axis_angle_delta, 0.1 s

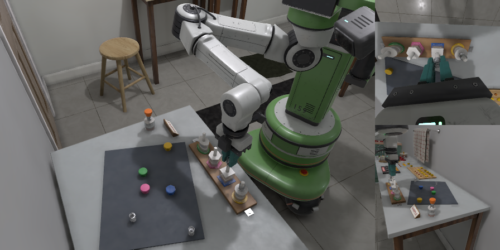R 705 2 116, 0 0 -100, 17 99 0, 17. Base. Camera 1213 256 802, -55 -46 -70, -64 77 1

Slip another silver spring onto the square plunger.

position: -0.1 -0.1 -1.3; rotation: -0.22 -0.83 0.50 0.1; gripper: 1.2
base: 0.0 0.0 0.0
